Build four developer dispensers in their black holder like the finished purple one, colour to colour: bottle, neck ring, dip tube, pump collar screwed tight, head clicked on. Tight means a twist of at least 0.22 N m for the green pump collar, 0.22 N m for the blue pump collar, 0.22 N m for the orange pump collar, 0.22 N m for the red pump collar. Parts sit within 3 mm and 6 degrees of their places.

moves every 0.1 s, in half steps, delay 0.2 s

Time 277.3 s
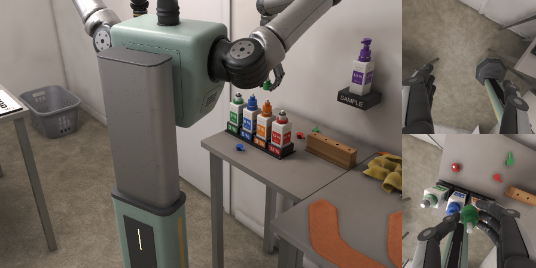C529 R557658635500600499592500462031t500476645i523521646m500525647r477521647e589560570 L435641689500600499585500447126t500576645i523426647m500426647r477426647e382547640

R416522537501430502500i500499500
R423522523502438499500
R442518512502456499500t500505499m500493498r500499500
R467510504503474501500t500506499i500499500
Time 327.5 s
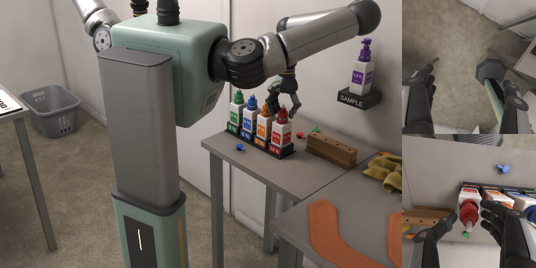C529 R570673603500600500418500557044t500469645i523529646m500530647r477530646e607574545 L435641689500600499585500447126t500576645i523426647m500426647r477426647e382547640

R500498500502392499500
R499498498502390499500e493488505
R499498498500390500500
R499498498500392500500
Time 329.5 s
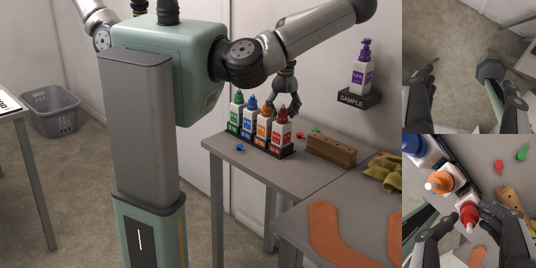C529 R569673603500600500599500513036t500472645i523526646m500526647r477526646e604567547 L435641689500600499585500447126t500576645i523426647m500426647r477426647e382547640

R499500498500512500500t500508498i500498499m500495498r500498499
R499500498500538500500t500515495i500494498m500491497r500494498
R499498498500566500500t500520492i500490497m500488496r500490497
R499498498500590500500t500517493m500487496
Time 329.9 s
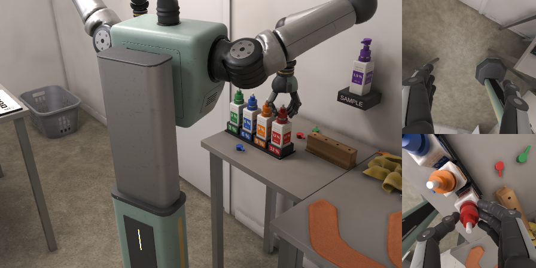C529 R569674603500600500599500512032t500475645i523524646m500525647r477524646e604567547 L435641689500600499585500447126t500576645i523426647m500426647r477426647e382547640

R499500498500604500500t500516494i500494498m500482495r500494498
R500500500501608502500t500512496i500498500r500497500e503510501
R502498499501608502500t500510497m500485497r500499500
R502498499500610500500t500508498i500501501m500486497r500500501
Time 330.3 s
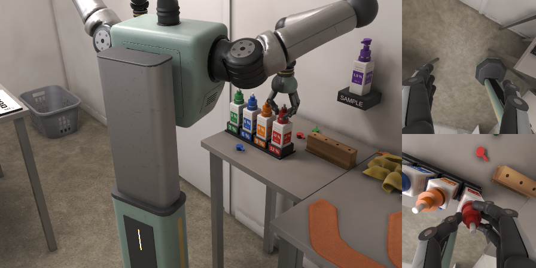C529 R569674603500600500587500451029t500481643i523515644m500528647r477515644e605570547 L435641689500600499585500447126t500576645i523426647m500426647r477426647e382547640

R499498498500608500500t500506498i500503501m500487498r500501501
R499498498500606500500t500503499i500504501m500489498r500503501e504508499
R501500497500608500500t500502499i500504501m500490498r500504501
R501500497500608500500t500501500i500504501m500491498r500504501
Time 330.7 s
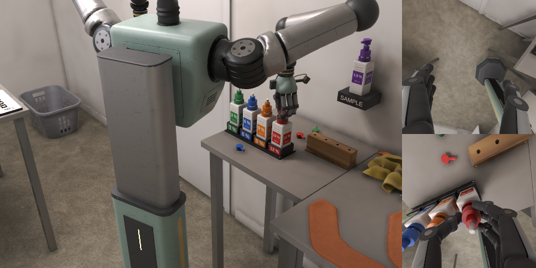C529 R570674603500600500524500403030t500480644i523515644m500527647r477515645e606572547 L435641689500600499585500447126t500576645i523426647m500426647r477426647e382546640

R501498497501608502500t500501500r500503501e502510499
R501500497500608500500t500503500m500489498
R501500497500606500500t500505499i500499500r500499500
R500500496500610500500t500506498e504510499
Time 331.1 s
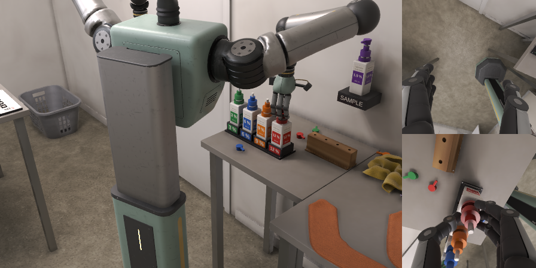C529 R570674603500600500445500417031t500477645i523520645m500526647r477519646e607574546 L435641689500600499585500447126t500576645i523426647m500426647r477426647e382547640

R500500496500610500500i500499500m500492498
R499500496500610500500t500504499r500501500e501506502
R499500498500608500500t500503499i500501500m500493498e497490503
R499500498500606500500e498486501
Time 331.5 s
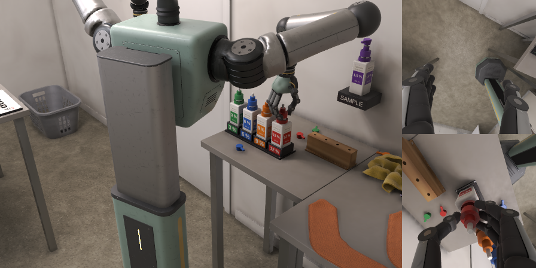C529 R570674603500600500401500483030t500477645i523519645m500525647r477519646e608577546 L435641689500600499585500447126t500576645i523426647m500426647r477426647e382546640

R499500496500606500500t500502500i500502501m500493499
R499500496500608500500t500505499i500500501m500491498
R499500498501608502500t500507498i500499500r500498500e502508499
R501500497501608502500
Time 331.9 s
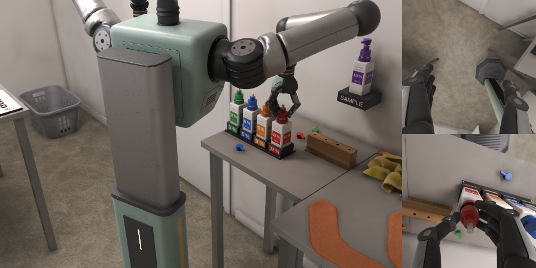C529 R570674603500600500420500560031t500476645i523520646m500525647r477520646e608576546 L435641689500600499585500447126t500576645i523426647m500426647r477426647e382547640

R501500497500610500500t500506498m500493498r500499500e497488503
R499500496500606500500t500505499i500501500r500501500
R497498499500598500500t500504499m500494498e498498505
R499500498500578500500t500503499
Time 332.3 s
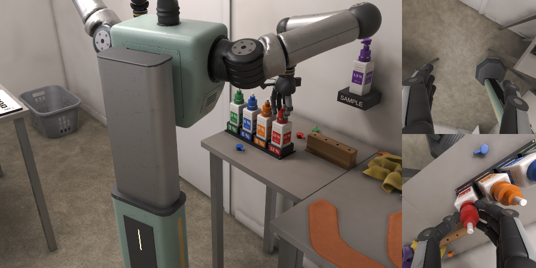C529 R570674603500600500489500599030t500476645i523519646m500524647r477518646e608576546 L435641689500600499585500447126t500576645i523426647m500426647r477426647e382546640

R499500498500554500500t500502499m500497499
R499498498500528500500t500501500i500499500m500500501r500499500
R499498498500510500500t500499500i500499500m500501500r500499500
Ri500501500r500501500
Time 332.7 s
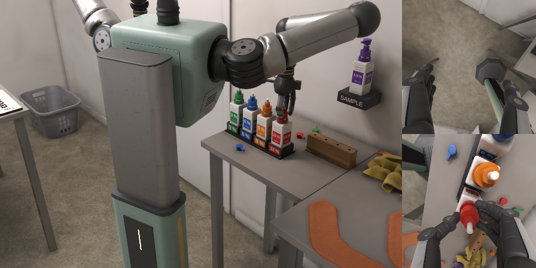C529 R570674603500600500547500588031t500476645i523520646m500525647r477519646e608576546 L435641689500600499585500447126t500576645i523426647m500426647r477426647e382547640

Rt500499500i500502500m500501500
Rt500499500r500502500
Rt500495500i500506500m500505500r500506500
Rt500493500i500508501r500509501
Rm500503499
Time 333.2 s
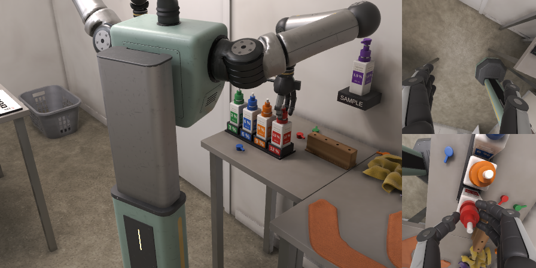C529 R570674603500600500551500586034t500475645i523521646m500527647r477520646e608576546 L435641689500600499585500447126t500576645i523426647m500426647r477426647e382546640

Rt500497500i500505500r500506500
Rr500503500
R501498497500486500500
R501500497500460500500i500501500e498490501
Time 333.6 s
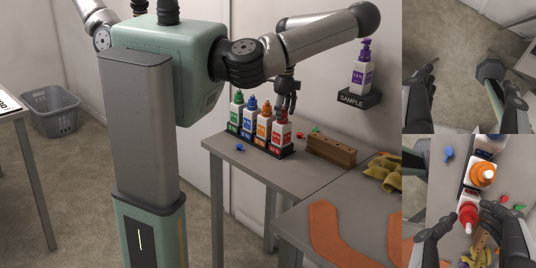C529 R570674603500600500551500586044t500469645i523528647m500530647r477528647e608576546 L435641689500600499585500447126t500576645i523426647m500426647r477426647e382546640

R500500496502430499500
R500498496502404499500
R501498497500392500500e497492503
R502500499500384500500
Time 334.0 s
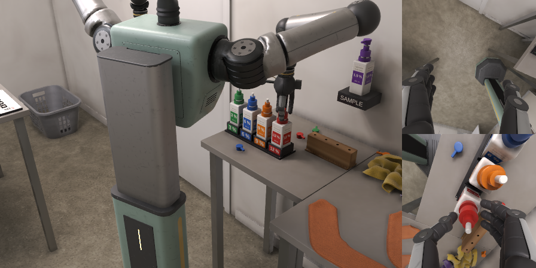C529 R570674603500600500523500597044t500468645i523530646m500530647r477530647e607575546 L435641689500600499585500447126t500576645i523426647m500426647r477426647e382547640

R502500499500382500500e497490503
R499498498500386500500
R499498498500384500500e495484504
R501500497500382500500
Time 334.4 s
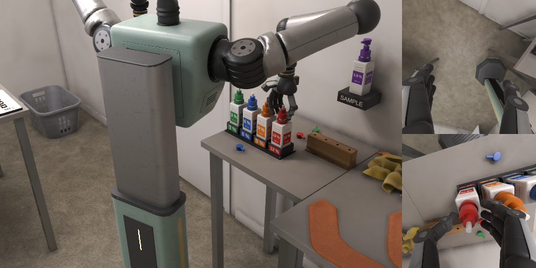C529 R570674603500600500442500582044t500468645i523530646m500530647r477530647e607573546 L435641689500600499585500447126t500576645i523426647m500426647r477426647e382547640

R500498500502384499500
R500498500502384499500e495488504
R499498498500384500500
R499498498500382500500
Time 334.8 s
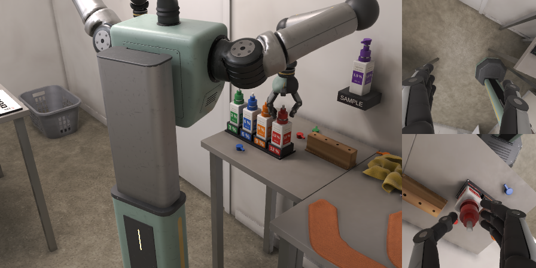C529 R570674603500600500400500508044t500468645i523530646m500530647r477530647e606571546 L435641689500600499585500447126t500576645i523426647m500426647r477426647e382547640

R499498498502384499500e493486505
R499500498502384499500e498498505
R499500498502384499500
R499500498500384500500
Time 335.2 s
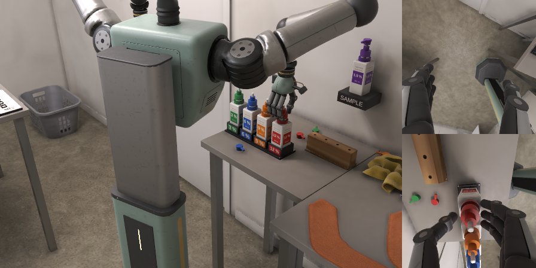C529 R570674603500600500430500428044t500468645i523530646m500530647r477530647e605568547 L435641689500600499585500447126t500576645i523426647m500426647r477426647e382547640

R499498498500382500500
R497498499502382499500
R497498497502384499500e503512501
R499498496502384499500
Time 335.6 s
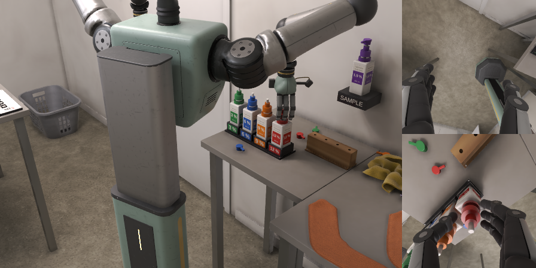C529 R570674603500600500511500401044t500468645i523530646m500530647r477530647e605568548 L435641689500600499585500447126t500576645i523426647m500426647r477426647e382546640

R500500496500384500500
R500498496500384500500
R499498496502384499500
R499500496502382499500e501506502
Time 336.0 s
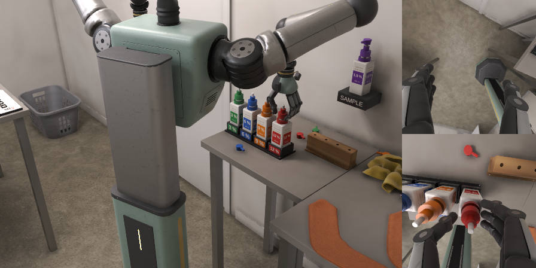C529 R570674603500600500584500445044t500468645i523530646m500530647r477530647e605569547 L435641689500600499585500447126t500576645i523426647m500426647r477426647e382547640

R499500496500396500500t500504500i500497500m500497500r500497500
R500500496500418500500t500505500i500496500m500495500r500495500
R501498497502446499500t500505500i500496500
R501498497500476500500t500505500i500496500m500495500r500495500
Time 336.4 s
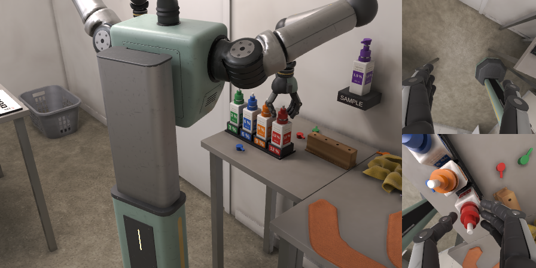C529 R569674603500600500597500526043t500469645i523529646m500530647r477529647e605569547 L435641689500600499585500447126t500576645i523426647m500426647r477426647e382546640

R499498498500494500500t500505500i500496500m500495500r500496500
Rt500501500i500501500m500499500r500499500
R499500496500514500500t500508497i500497499m500496499r500497499
R499500496500538500500t500516494i500493498m500492497r500493498
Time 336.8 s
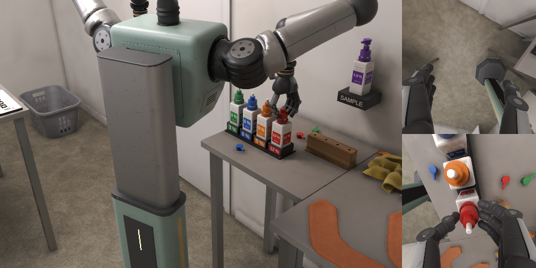C529 R570674603500600500587500549033t500474645i523524646m500525647r477524647e605568547 L435641689500600499585500447126t500576645i523426647m500426647r477426647e382546640

R499500498500568500500t500522491i500489497m500488496r500490497
R502498499500594500500t500519493i500492498m500486496
R502498499500606500500t500517494i500494499m500481495r500493498e503508501
R499500498501610502500m500478494
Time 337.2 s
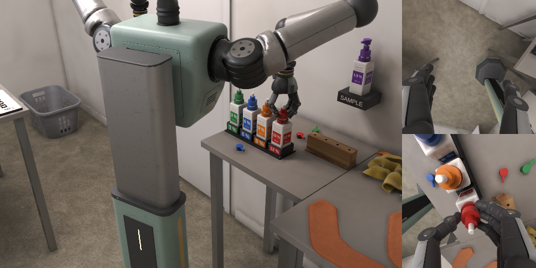C529 R569674603500600500597500523030t500480643i523519645m500527647r477518645e605570547 L435641689500600499585500447126t500576645i523426647m500426647r477426647e382547640

R499500498501612502500i500497500r500493498
R499498498500610500500t500516494m500477494e501508504
R500498500500612500500
R502500499501612502500
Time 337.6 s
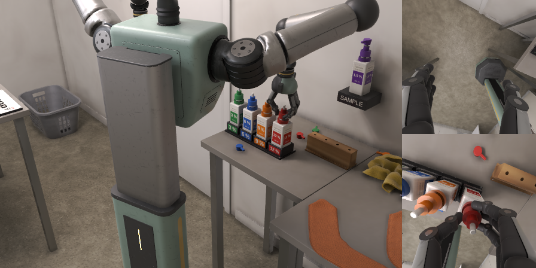C529 R570674603500600500584500445029t500481643i523513644m500528647r477516644e606572547 L435641689500600499585500447126t500576645i523426647m500426647r477426647e382547640

R501500497501610502500t500518493i500499500e504512499
R501498497500612500500
R499500498500610500500
R499500498501612502500e502510499
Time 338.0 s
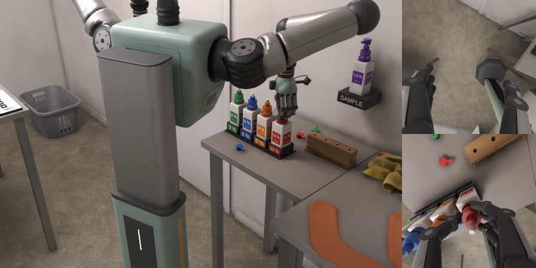C529 R570674603500600500515500401029t500481644i523512644m500527647r477515645e607574546 L435641689500600499585500447126t500576645i523426647m500426647r477426647e382546640

R501498497501610502500
R501500497500612500500
R501500497500612500500e502500499
R500500496500612500500e496486501
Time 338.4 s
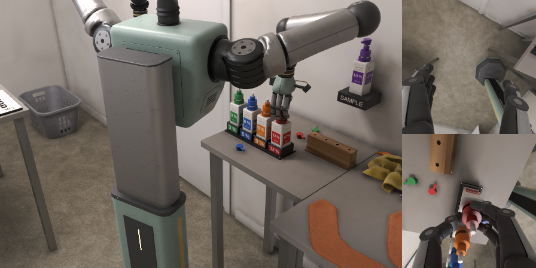C529 R570674603500600500438500422029t500481644i523511644m500528647r477515645e608576546 L435641689500600499585500447126t500576645i523426647m500426647r477426647e382547640

R499500496500610500500
R499500496500610500500e501504502
R499500496501612502500
R499500498501610502500
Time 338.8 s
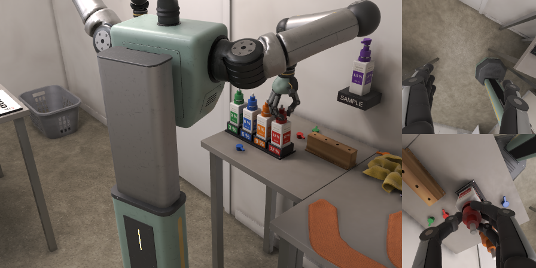C529 R570674603500600500400500494029t500481644i523511644m500528647r477515645e608576546 L435641689500600499585500447126t500576645i523426647m500426647r477426647e382547640

R499500498500606500500e501500502
R499500498500596500500t500517493i500499499m500476492r500494498e494482507
R499500496500586500500
R499500498500576500500
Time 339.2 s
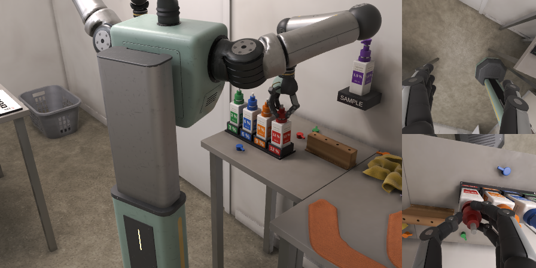C529 R570675603500600500428500569029t500481644i523511644m500528647r477515645e608577546 L435641689500600499585500447126t500576645i523426647m500426647r477426647e382547640

R501500497500566500500e499504503
R499500498500558500500
R499500498500550500500r500497499
R499500498500542500500
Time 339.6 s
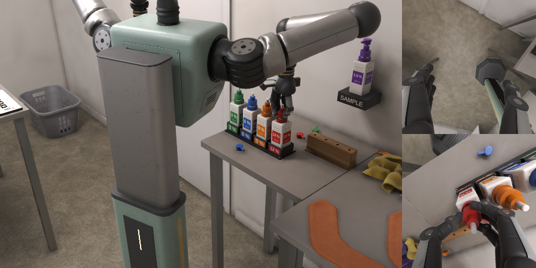C529 R570675602500600500477500597029t500481644i523510643m500528647r477514644e608576546 L435641689500600499585500447126t500576645i523426647m500426647r477426647e382547640

R499500498500534500500m500475492r500496499
R499500498500524500500
R500500500500516500500
hold
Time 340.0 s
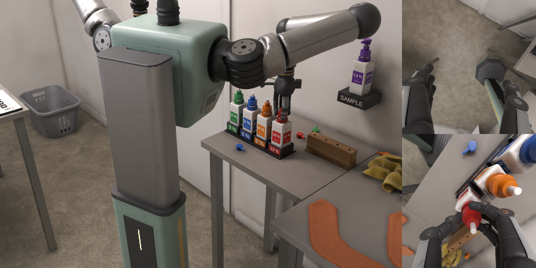C529 R570675602500600500508500600029t500481644i523508642m500527647r477515645e608577546 L435641689500600499585500447126t500576645i523426647m500426647r477426647e382547640

hold
Rt500513496m500481495
Rt500505499i500501501m500493499r500498500
Rt500499500i500501500m500501500r500501500
R501500497
Rt500500499i500502500m500501500r500501500
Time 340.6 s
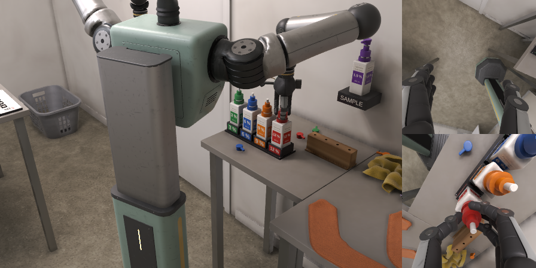C529 R570675603500600500514500599030t500480644i523508642m500528647r477515645e608578546 L435641689500600499585500447126t500576645i523426647m500426647r477426647e382547640

Rt500500499r500501500
Rt500498500i500505501m500503500r500503500
Rt500492500i500515503m500506499r500511500
Rt500486500i500525504m500509499r500517501
Rt500488500i500522503r500515501
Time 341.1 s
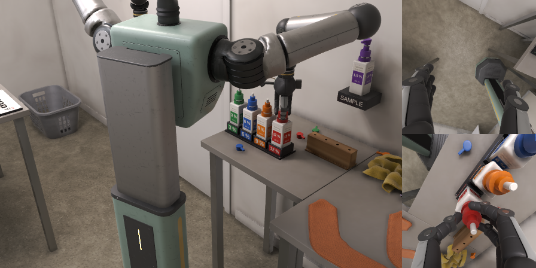C529 R570675603500600500514500599034t500478644i523509642m500530647r477517645e608578546 L435641689500600499585500447126t500576645i523426647m500426647r477426647e382547640

Rt500493501i500513502m500503500r500508501
Ri500504501m500499500
Rm500497500
Rm500497500
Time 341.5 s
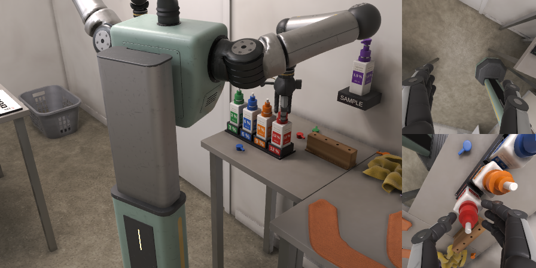C529 R570675603500600500515500599054t500466644i523532646m500538647r477533646e608578546 L435641689500600499585500447126t500576645i523426647m500426647r477426647e382547640

Rm500497500
Rm500497500
hold
Ri500501500
Rt500494502i500511502m500505502r500511502
Rt500480503i500529502m500519503r500529502
Rt500467502i500548496m500532502r500549495
Rt500468499i500556483m500534498r500550487
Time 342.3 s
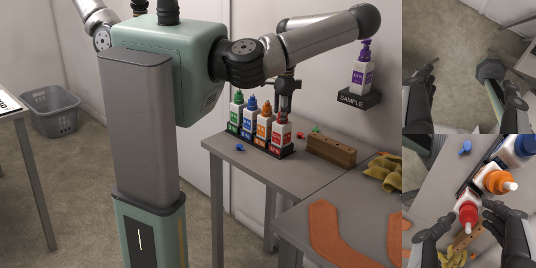C529 R570675603500600500515500599052t500465646i523535647m500534647r477535647e608578546 L435641689500600499585500447126t500576645i523426647m500426647r477426647e382547640

Rt500474496i500537485r500535486
Ri500516491r500520489
Ri500511492r500511493
Rr500508494
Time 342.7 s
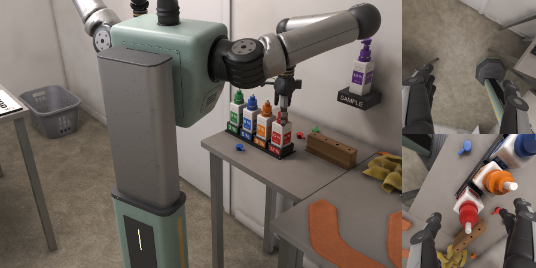C529 R570675603500600500515500599120t500432647i523592637m500570648r477588639e608578546 L435641689500600499585500447126t500576645i523426647m500426647r477426647e382547640

R499496498r500505495
R499486498
R502474499t500502500m500499500e498480494
R517466511500492500500t500506500m500495500e490460497
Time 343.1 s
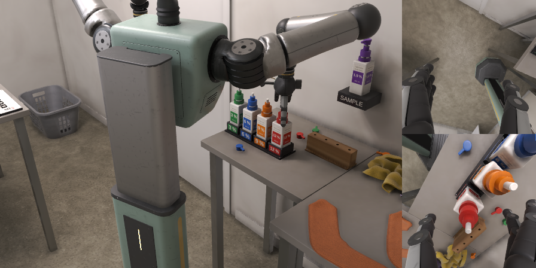C529 R570675603500600500515500599126t500425645i523601630m500573647r477600631e608578546 L435641689500600499585500447126t500576645i523426647m500426647r477426647e382547640

R533470526500484500500t500509500m500492500e488462502
R550502541500478500500t500511500m500490500r500501500e493490516
R562540551500474500500t500510500m500490500
R568558555502472499500t500509500m500489500
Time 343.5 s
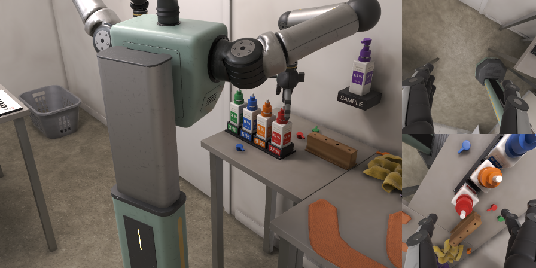C529 R573669606500600500509500600121t500430645i523602629m500568647r477602629e606571545 L435641689500600499585500447126t500576645i523426647m500426647r477426647e382547640

R568560555502470499500t500507500m500490500
R564558550502472499500t500506500m500490500
R564558550502472499500t500506500m500490500
R565556552502470499500t500507500m500490500
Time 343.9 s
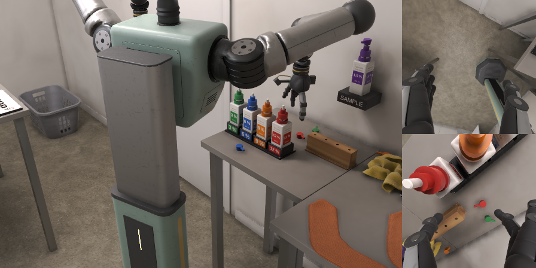C529 R588679618500600500488500599097t500441645i523602629m500555647r477603629e606576553 L435641689500600499585500447126t500576645i523426647m500426647r477426647e382546640

R565556552501470497500t500508500m500489500e482548554
R562554551501472497500t500508500m500489500e482562552
R556550545502476499500t500508500m500489500e478554549
R540536532502482499500t500508499m500489499
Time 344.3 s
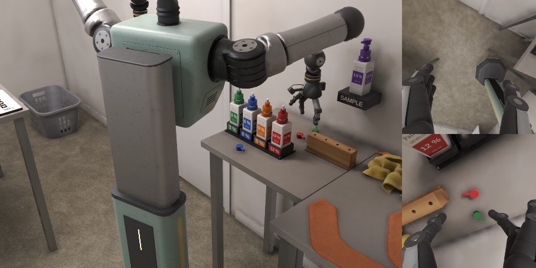C529 R602692629500600500466500594079t500447645i523602629m500544647r477603629e603585563 L435641689500600499585500447126t500576645i523426647m500426647r477426647e382546640

R524518519502488499500t500509499m500495499
R510506505t500509500m500495500
R502500499t500509500
Rt500510500
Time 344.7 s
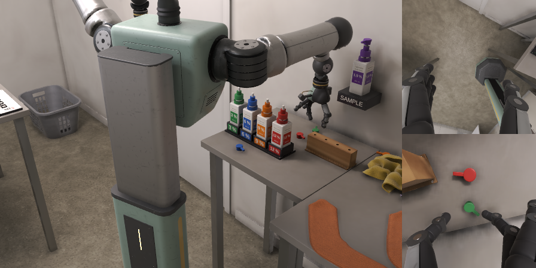C529 R612701637499600500453500588058t500456645i523602629m500532646r477603629e599593572 L435641689500600499585500447126t500576645i523426647m500426647r477426647e382547640

Rt500503500m500495499
Rt500509498i500496503m500484496r500497502
Rt500502500i500501500m500501500r500499500
R499502496t500503500m500501500
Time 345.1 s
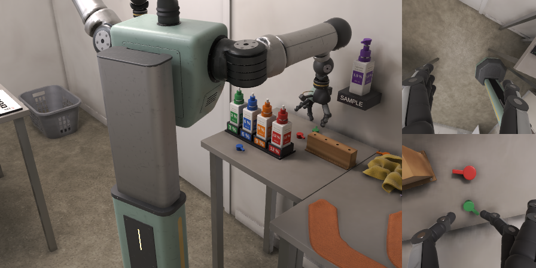C529 R612701638500600500453500588046t500465645i523602629m500529647r477603629e598594572 L435641689500600499585500447126t500576645i523426647m500426647r477426647e382547640

R499504496m500508502r500502498
R500506496
R501506497t500501500r500501500
R499506498
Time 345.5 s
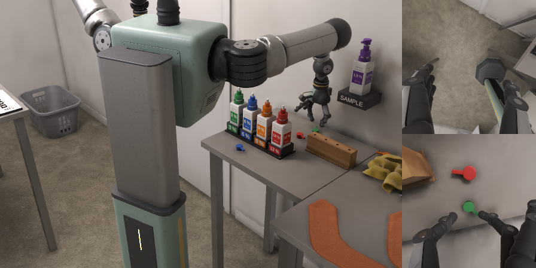C529 R612702637500600500453500588040t500468645i523603629m500526646r477601629e598594572 L435641689500600499585500447126t500576645i523426647m500426647r477426647e382547640

R499510496
R499524496
R500536496t500501500m500498500
R501532497t500505500m500494500
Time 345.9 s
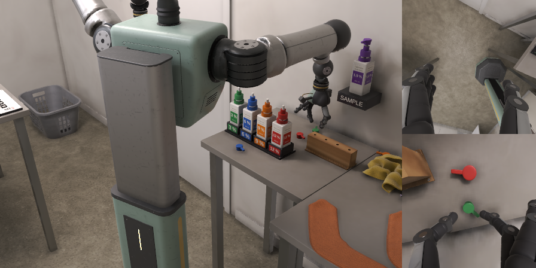C529 R612704637500600500453500588042t500469645i523603629m500528647r477603629e598595573 L435641689500600499585500447126t500576645i523426647m500426647r477426647e382547640

R499522498t500508500m500491500
R499510498t500511500m500489500
Rt500512500m500494500
Rt500505500m500494500
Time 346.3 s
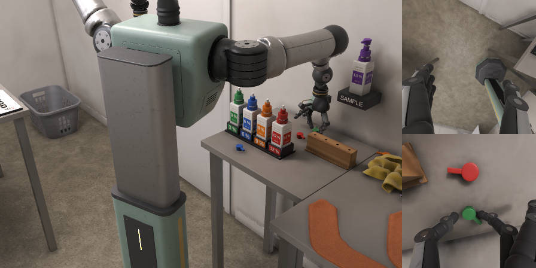C529 R612710637500600500453500588034t500472645i523603629m500524647r477603629e597600574 L435641689500600499585500447126t500576645i523426647m500426647r477426647e382547640

Rt500501499i500499501m500494498
Rt500505497i500495504m500484494r500498502
Rt500512495i500494505m500477490r500494505
Rt500515494i500494505m500478490r500492506
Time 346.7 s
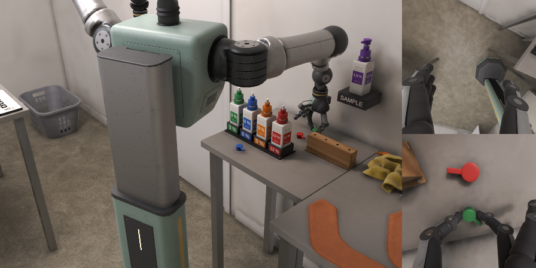C529 R612711637500600500453500588023t500478645i523603629m500519648r477603629e597600574 L435641689500600499585500447126t500576645i523426647m500426647r477426647e382547640

Ri500494505m500478491r500493506
Rt500515495i500494505m500479491r500494505
R499496496i500493505r500493505
R499484498i500493504
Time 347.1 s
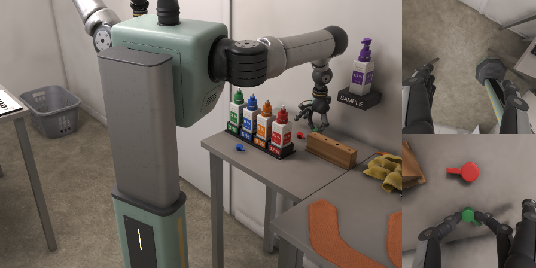C529 R612711637500600500453500588020t500478644i523596635m500516646r477595635e597600574 L435641689500600499585500447126t500576645i523426647m500426647r477426647e382547640

R499472498i500494504r500497502
R499466498i500493504r500501499
R500466496i500493504
R500476496i500496502
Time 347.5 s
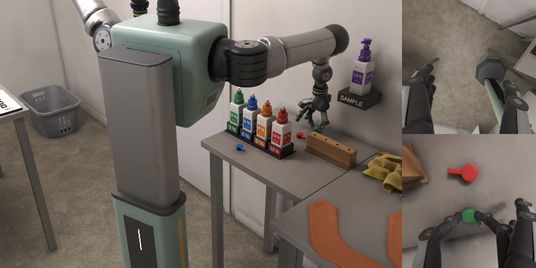C529 R612708638500600500453500588020t500479644i523588640m500516646r477586642e598598573 L435641689500600499585500447126t500576645i523426647m500426647r477426647e382547640

Ri500497502
hold
hold
R491488499499492498500i500500499
